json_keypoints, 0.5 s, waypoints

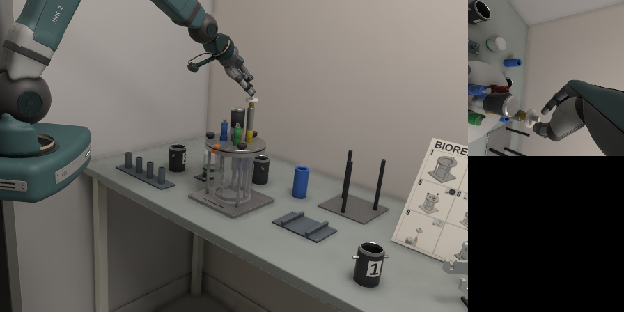R 516 418 338, 64 -6 -76, 9 100 0, 10, tips 15 29 124, 15 64 126, 6 44 72. Base. Camera 533 -933 596, -4 95 -32, 100 6 7
{"arm": {"points": [438.8, 425.0, 429.5, 514.8, 403.4, 337.9, 517.5, 433.1, 338.0], "thumb": [15.2, 29.4, 124.3], "index": [15.3, 64.4, 125.5], "middle": [6.4, 43.9, 72.2]}, "base": [0.0, 0.0, 0.000]}

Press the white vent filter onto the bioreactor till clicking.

{"arm": {"points": [411.4, 424.6, 483.9, 488.3, 405.9, 392.5, 490.0, 435.3, 392.6], "thumb": [15.3, 28.9, 124.3], "index": [15.2, 64.7, 125.5], "middle": [6.4, 44.1, 73.6]}, "base": [0.3, 0.0, 0.000]}
